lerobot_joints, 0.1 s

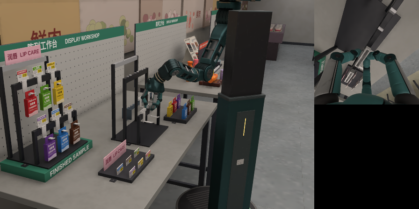R joints -115 29 82 -43 -88 -119, -45 491 151, 7 12 -99, -69 -72 -13, 10, tips 0 -24 153, 7 4 148, -7 4 147. Torso joints 803. Base. Camera -1509 1091 700, 87 -37 -32, -39 -92 3
{"j1.pos": -114.6, "j2.pos": 29.3, "j3.pos": 82.2, "j4.pos": -42.7, "j5.pos": -88.2, "j6.pos": -118.7, "grip.pos": 7, "thumb_x.pos": 0.0, "thumb_y.pos": -23.9, "thumb_z.pos": 153.0, "index_x.pos": 7.2, "index_y.pos": 4.1, "index_z.pos": 147.8, "middle_x.pos": -7.2, "middle_y.pos": 4.2, "middle_z.pos": 147.2, "t1.pos": 803.2, "forward.pos": 0.0, "left.pos": 0.0, "turn_left.pos": 0.0}

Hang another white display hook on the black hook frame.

{"j1.pos": -114.6, "j2.pos": 29.2, "j3.pos": 82.2, "j4.pos": -42.8, "j5.pos": -88.1, "j6.pos": -118.8, "grip.pos": 0, "thumb_x.pos": 0.0, "thumb_y.pos": -18.4, "thumb_z.pos": 151.1, "index_x.pos": 5.2, "index_y.pos": 2.2, "index_z.pos": 146.3, "middle_x.pos": -5.7, "middle_y.pos": 2.7, "middle_z.pos": 146.2, "t1.pos": 803.2, "forward.pos": -0.2, "left.pos": 0.0, "turn_left.pos": 0.0}
